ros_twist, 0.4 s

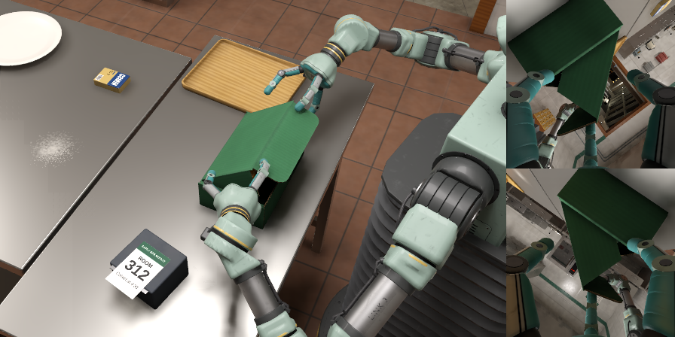R 494 38 1028, 10 89 -44, -99 3 -16, 116, tips 0 -66 147, 57 33 146, -56 35 147. L 434 300 1029, 50 -76 -42, 86 47 17, 115, tips 0 66 147, 57 -33 147, -56 -33 147. Base. Camera -50 920 2019, 38 -52 -77, -79 -62 3

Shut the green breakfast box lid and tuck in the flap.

right_twist: {linear: {x: 0.060, y: 0.015, z: 0.060}, angular: {x: -0.03, y: 0.05, z: 0.00}}
right_gripper: {position: 0.115}
right_thumb: {thumb_x: 0.000, thumb_y: 0.000, thumb_z: 0.000}
right_index: {index_x: 0.000, index_y: 0.000, index_z: 0.000}
right_middle: {middle_x: -0.007, middle_y: -0.002, middle_z: -0.001}
left_twist: {linear: {x: 0.061, y: 0.015, z: 0.062}, angular: {x: 0.02, y: 0.03, z: 0.00}}
left_gripper: {position: 0.116}
left_thumb: {thumb_x: 0.000, thumb_y: 0.000, thumb_z: 0.000}
left_index: {index_x: 0.000, index_y: 0.000, index_z: 0.000}
left_middle: {middle_x: -0.004, middle_y: -0.001, middle_z: 0.000}
cmd_vel: {linear: {x: 0.000, y: 0.000}, angular: {z: 0.000}}
